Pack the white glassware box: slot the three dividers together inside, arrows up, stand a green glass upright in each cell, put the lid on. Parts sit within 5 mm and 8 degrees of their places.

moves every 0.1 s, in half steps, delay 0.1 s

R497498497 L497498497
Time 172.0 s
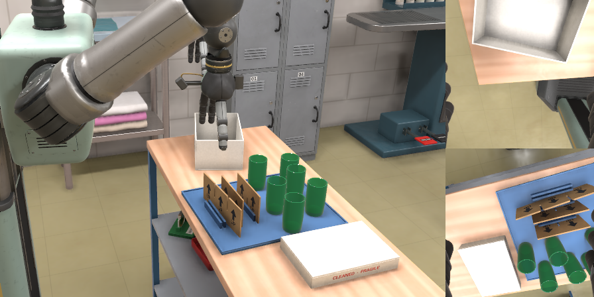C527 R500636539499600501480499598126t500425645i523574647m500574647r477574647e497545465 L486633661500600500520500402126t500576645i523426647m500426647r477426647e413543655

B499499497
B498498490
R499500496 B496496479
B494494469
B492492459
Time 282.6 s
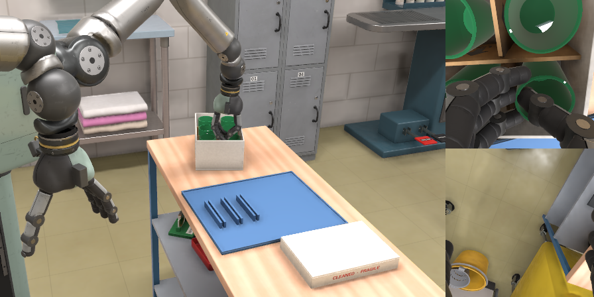C527 R441636435500600501565499576126t500425645i523574647m500574647r477574647e381545393 L507687643493600502599507491000t500506644i523501644m500492646r477499644e464561608

L498500499i500499500m500499500r500499500
hold
Lt500500499i500499500m500499500r500499500
Lt500501500i500499500m500499500r500498500
Lt500503500i500496500m500497500r500496500
Lt500503500
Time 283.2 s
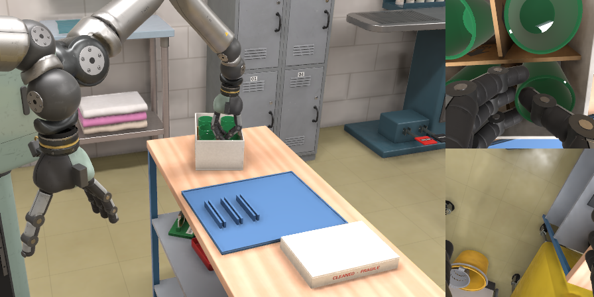C527 R441636435500600501565499576126t500425645i523574647m500574647r477574647e381545393 L507687643493600502599507491001t500508644i523499644m500490647r477498644e464561608

Lt500503500m500496500r500498500
Lt500501500i500499500
L496492501
L496480501t500499500i500501500
L498460501i500499500m500499500r500499500
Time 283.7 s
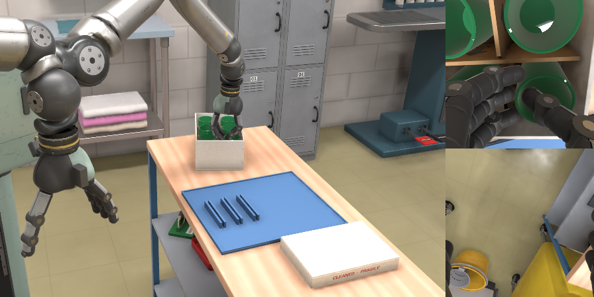C527 R441636435500600501565499576126t500425645i523574647m500574647r477574647e381545393 L507687643493600502599507491007t500511644i523495644m500487646r477495644e464561608

L498438499t500501500i500496501m500502500r500497501
L498428499t500502501i500494502r500495502
L496432501
L496446501t500502501i500496502r500496502
L498464501
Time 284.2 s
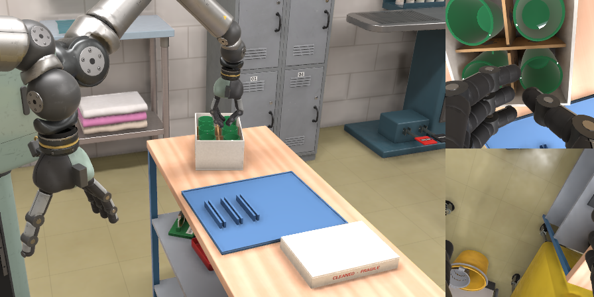C527 R441636435500600501565499576126t500425645i523574647m500574647r477574647e381545393 L507672643494600502599507491006t500512644i523491646m500488646r477491645e460551604

L500480500
Li500499500
L498496501
hold
hold
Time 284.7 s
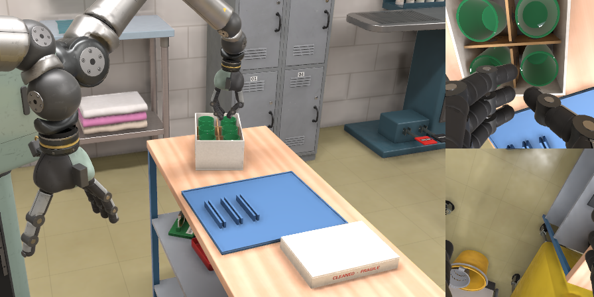C527 R441636435500600501565499576126t500425645i523574647m500574647r477574647e381545393 L507667643493600502599507491007t500513645i523489647m500488646r477489646e459549603

B504502495
B515506482
L499498498 B529511466
B538514457
B536514459
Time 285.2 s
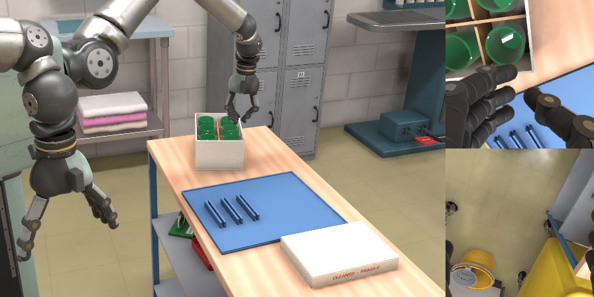C527 R443635428501600500570499571126t500425645i523574647m500574647r477574647e381545391 L523667631494600502599506484007t500513645i523488647m500488646r477489646e470549596

B526510471
hold
hold
hold
hold
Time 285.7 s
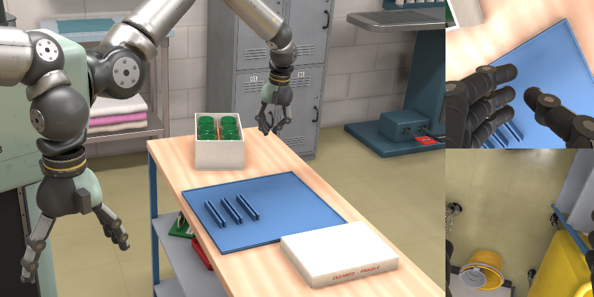C527 R447635419501600501575499566126t500425645i523574647m500574647r477574647e381545385 L540666617494600503597507477007t500513645i523488647m500488646r477489646e488548583

hold
hold
hold
hold
hold
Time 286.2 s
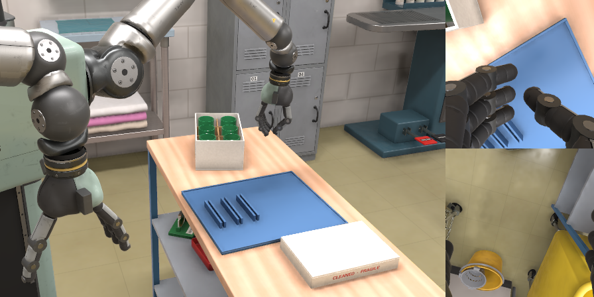C527 R448636419500600501575499566126t500425645i523574647m500574647r477574647e382545386 L542667616493600503597507477007t500513645i523488647m500488646r477489646e488549583

hold
L504500484500504500500
L511500466500510500500
L519500443499516498500
L527500424499522498500
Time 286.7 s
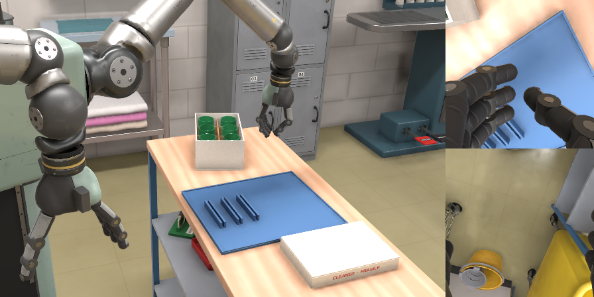C527 R447636419500600501575499566126t500425645i523574647m500574647r477574647e382545386 L543667611494600503596507472007t500513645i523488647m500488646r477489646e489548582

L530500413499526498500
L532500406498528499500
L535500403498528499500
L535502403498528499500
L534502405497528497500
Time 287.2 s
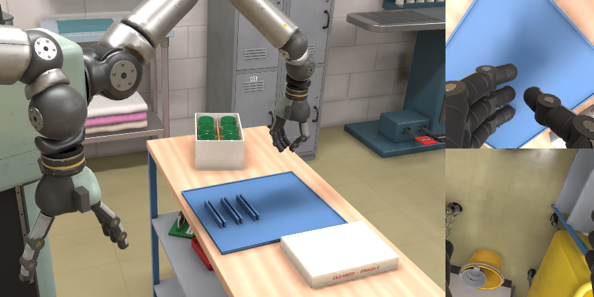C527 R447636419500600501575499566126t500425645i523574647m500574647r477574647e382545386 L553668587496600503586505449007t500513645i523488647m500488646r477489646e494546575

L533502403497530497500
L533500403498528499500
L534500405498528499500
L535500403497528497500
L534502405498528499500
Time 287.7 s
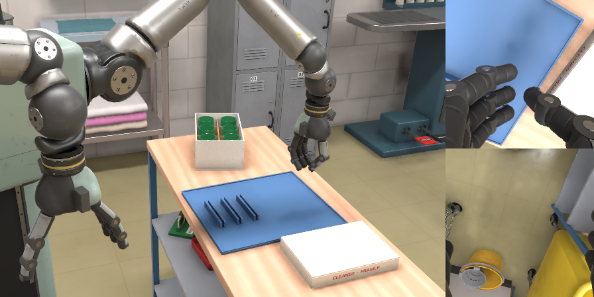C527 R447636419500600501575499566126t500425645i523574647m500574647r477574647e382545386 L563668560498600502569503428007t500513645i523488647m500488646r477489646e502547566

L534504405498528499500
L534506407498528499500
L532516408498528499500
L532528412498526499500
L528546422498522499500
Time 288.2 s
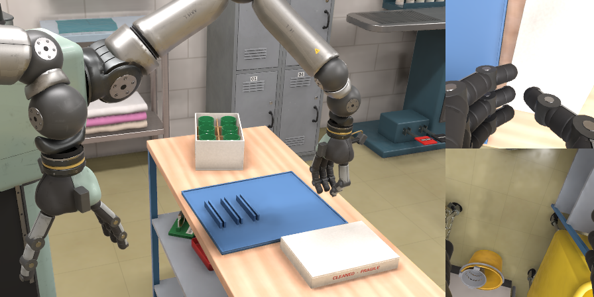C527 R447636419500600501575499566126t500425645i523574647m500574647r477574647e382545386 L573672535499600501548501412007t500513645i523488647m500488646r477489646e511551553

L523560433498520499500
L513566459498514499500
L506562478
L502546491497502497500
L499528496
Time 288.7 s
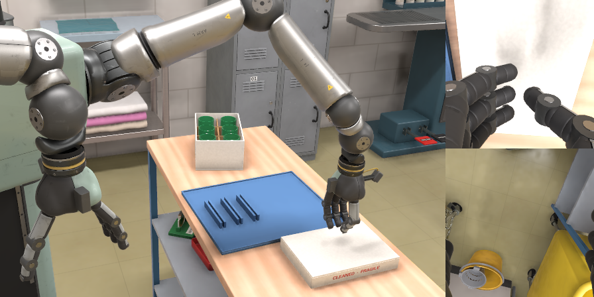C527 R447636419500600501575499566126t500425645i523574647m500574647r477574647e382545386 L578689521499600500536500407007t500513645i523488647m500488646r477489646e521564541

L498512499
L496500499500500500500
hold
hold
L499498502t500501500i500499500m500499500r500499500
Lt500514504i500486504m500486504r500486504
